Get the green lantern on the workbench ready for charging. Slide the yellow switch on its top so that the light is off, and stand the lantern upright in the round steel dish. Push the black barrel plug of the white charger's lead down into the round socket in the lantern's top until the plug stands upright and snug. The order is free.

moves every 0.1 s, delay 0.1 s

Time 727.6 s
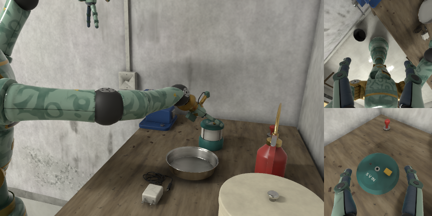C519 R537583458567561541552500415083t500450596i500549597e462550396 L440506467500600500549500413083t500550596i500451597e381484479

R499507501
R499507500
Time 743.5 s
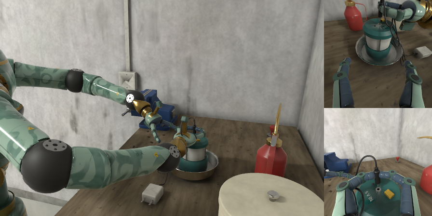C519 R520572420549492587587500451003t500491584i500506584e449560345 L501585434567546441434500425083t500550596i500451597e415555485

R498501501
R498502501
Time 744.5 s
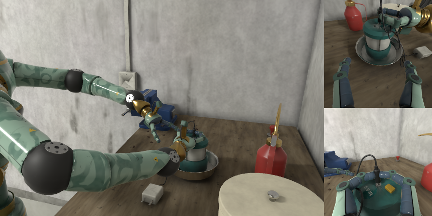C519 R519575420549492587587500451003t500492584i500506585e449561346 L501585434567546441434500425083t500550596i500451597e415555484

R499506500
hold
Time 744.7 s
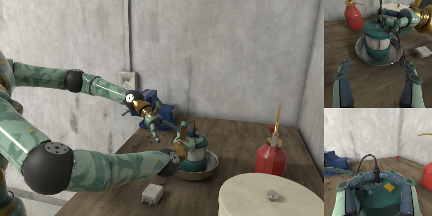C519 R520576420549492587587500451003t500492584i500506585e450562346 L501585434567546441434500425083t500550596i500451597e415555484

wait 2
R498500500
R498498500
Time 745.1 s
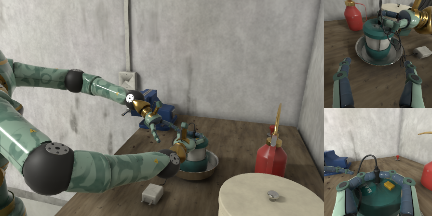C519 R520576420549492587587500451003t500492584i500506585e449561346 L501585434567546441434500425083t500550596i500451597e415555484

R498497501
R498497501
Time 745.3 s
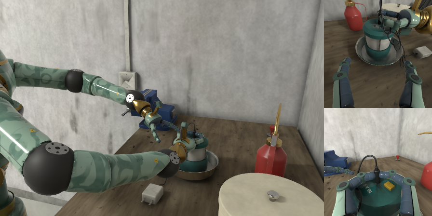C519 R520576420549493587587500451003t500492584i500506585e449561346 L502585434567546441434500425083t500550596i500451597e415555484

hold
hold
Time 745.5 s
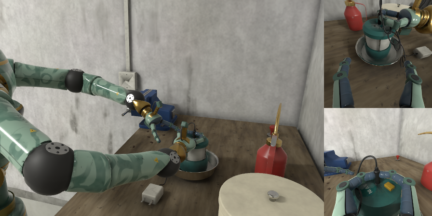C519 R520576420549493587587500451003t500492583i500506585e449561346 L502585434567546441434500425083t500550596i500451597e415555485

hold
R498499500
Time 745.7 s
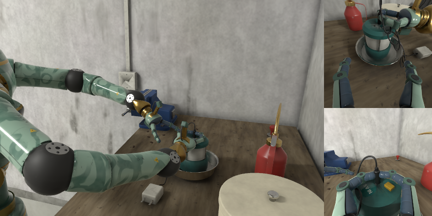C519 R520576420549493587587500451003t500492583i500506585e449561346 L502585434567546441434500425083t500550596i500451597e415555485

R498500500t500508495
Rt500505497i500491494
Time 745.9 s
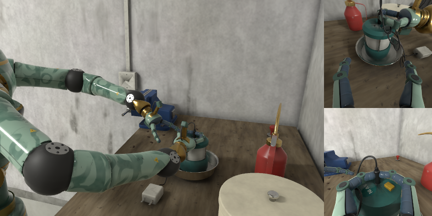C519 R520576420549492587587500451003t500492584i500506585e449561346 L501585434567546441434500425083t500550596i500451597e415554485

Rt500499499i500501498
R498499500t500494501i500508500
